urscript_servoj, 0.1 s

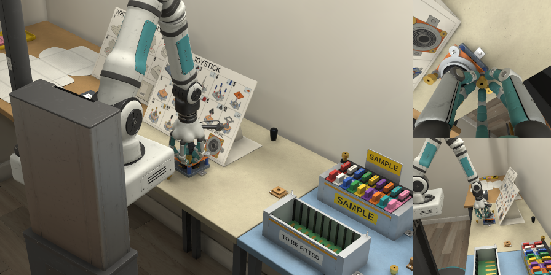R joints -7 29 135 15 12 -168, 435 59 877, 8 6 -99, -94 33 -6, 27, tips 0 -21 147, 21 -7 147, 13 17 147, -13 17 147, -20 -7 146. Torso joints 746. Base. Camera -980 -1042 2034, 69 50 -52, 59 -81 0
servoj([-0.1216, 0.4992, 2.3550, 0.2543, 0.2010, -2.9350])
rq_move(211)
set_thumb([0.000, -0.021, 0.147])
set_index([0.021, -0.007, 0.147])
set_middle([0.013, 0.017, 0.147])
set_ring([-0.013, 0.017, 0.147])
set_little([-0.020, -0.007, 0.146])
set_torso([0.746])
set_base([0.000, 0.000, 0.0000])

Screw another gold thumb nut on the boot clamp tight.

servoj([-0.1239, 0.4978, 2.3562, 0.2428, 0.1967, -2.9259])
set_index([0.021, -0.007, 0.146])
set_little([-0.021, -0.007, 0.147])
